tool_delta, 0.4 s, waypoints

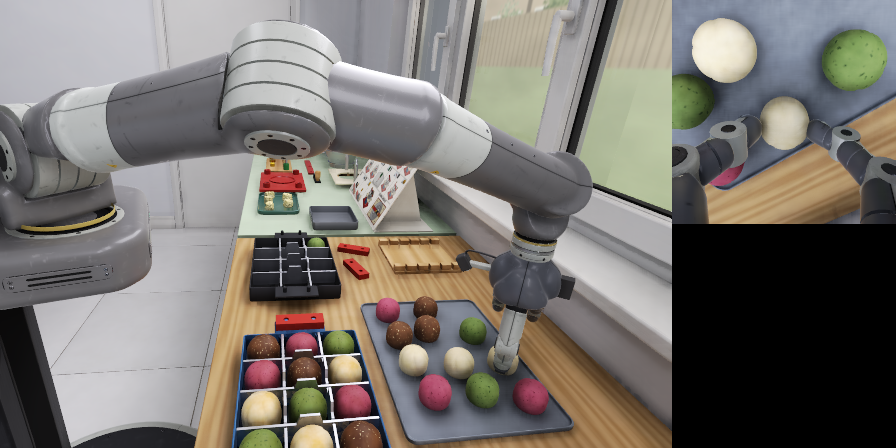R 303 417 532, 0 100 1, 49 -1 87, 38, tips 0 -31 176, 30 118 163, 0 29 178, -30 118 162. Base. Camera 462, 2 37 93, 100 -5 0

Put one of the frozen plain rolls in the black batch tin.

R500500493500500500485t500505500i500493505m500494498r500495504 B500500500
